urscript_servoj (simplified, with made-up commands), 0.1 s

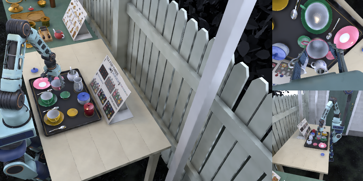R joints -60 37 -9 118 16 18 -8, 315 367 105, 9 11 -99, -72 69 1, 81. Torso joints 401. Base. Camera 133 -1064 1443, 36 61 -70, 90 -43 9
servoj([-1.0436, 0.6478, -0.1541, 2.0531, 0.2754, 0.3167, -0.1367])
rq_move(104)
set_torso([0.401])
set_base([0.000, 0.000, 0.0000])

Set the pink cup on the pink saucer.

servoj([-1.2101, 0.7132, -0.2119, 1.9230, 0.2935, 0.3862, 0.0307])
rq_move(122)
set_base([0.000, 0.000, 0.0003])
